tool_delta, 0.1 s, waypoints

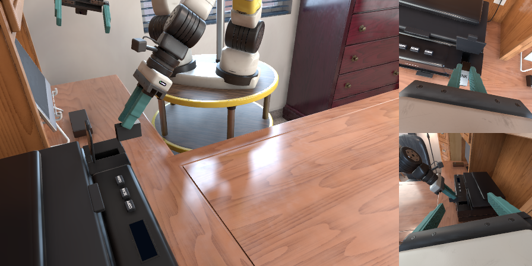R -314 163 839, 23 44 -87, -89 -27 -37, 110. L -187 353 639, -57 77 -28, -44 0 90, 21. Camera 1373, -1 52 85, 100 3 0

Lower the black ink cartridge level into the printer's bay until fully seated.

R501499500500500500500 L524500520499497501479
